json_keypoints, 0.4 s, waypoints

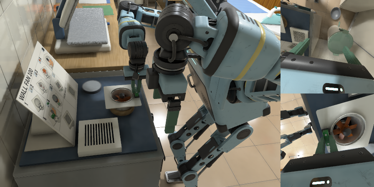R 376 -25 963, 0 0 -100, 100 2 0, 15. L 391 425 1250, 0 0 -100, 0 100 0, 110. Base. Camera 532 822 1630, -16 -76 -62, -98 17 4
{"right": {"points": [377.0, -24.8, 1083.2, 359.0, -25.0, 963.3, 393.8, -24.4, 963.2]}, "left": {"points": [390.6, 425.4, 1369.8, 390.8, 490.4, 1249.8, 390.8, 360.4, 1249.8]}, "base": [0.0, 0.0, 0.000]}

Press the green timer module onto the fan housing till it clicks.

{"right": {"points": [377.3, -25.2, 1073.2, 366.4, -24.8, 953.3, 386.4, -24.7, 953.2]}, "left": {"points": [390.8, 425.4, 1369.1, 391.0, 490.4, 1249.1, 391.0, 360.4, 1249.1]}, "base": [0.2, 0.3, 0.000]}
